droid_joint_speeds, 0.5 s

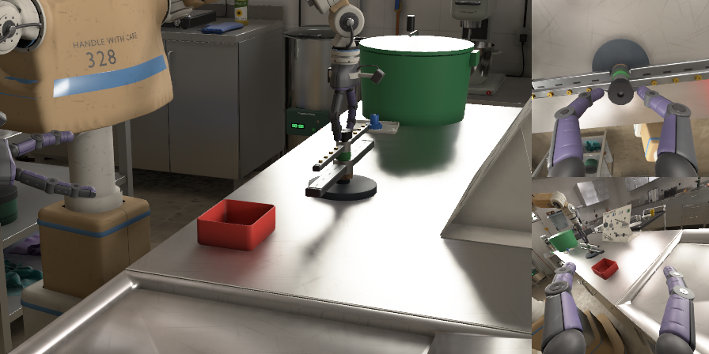R joints -5 69 24 70 -81 54 128, 371 -462 223, 56 82 -14, 75 -57 -34, 126, tips 0 -74 146, 0 74 147. L joints 114 16 -131 71 -64 32 -122, 487 254 134, 0 0 -100, 6 -100 0, 48, tips 0 33 146, 0 -32 146. Torso joints 577. Base. Camera 1250 -1435 585, -47 83 -29, 87 49 0

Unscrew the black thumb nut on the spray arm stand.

[0.00, 0.00, 0.00, 0.00, 0.00, 0.00, 0.00, 0.00, 0.000, 0.000, 0.000, 0.000, 0.000, 0.000, 0.00, 0.00, -0.01, 0.00, 0.01, 0.00, -0.04, 0.70, 0.000, -0.013, 0.001, 0.000, 0.010, 0.000, 0.000, 0.000, 0.000, 0.000]
